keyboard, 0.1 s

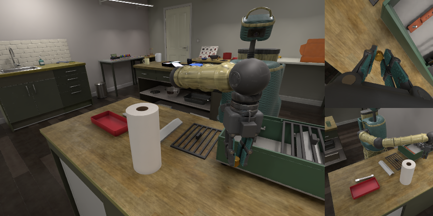R 201 326 389, 1 100 0, 100 -1 -4, 21. Camera 453, -2 39 92, 100 4 0

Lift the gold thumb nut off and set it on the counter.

> a8 f15 s9 e2 x21
